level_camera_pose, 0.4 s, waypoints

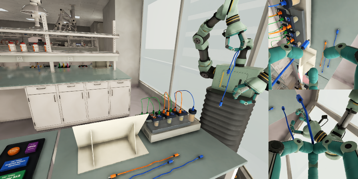R 586 13 754, 36 91 -21, 78 -42 -47, 0, tips 0 -9 133, 6 4 133, -6 3 133. L 596 278 695, -46 84 28, 72 54 -43, 40, tips 0 28 133, 24 -14 133, -25 -14 133. Base. Camera 658, 1 33 94, 100 -4 0
R646503439536591479578458453000t500500500i500500500m500500500 L649570424454584528572554457040t500500500i500500500m500500500 B500500500

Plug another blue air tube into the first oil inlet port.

R646503439536591479578458453013t500517486i479488478m521488477
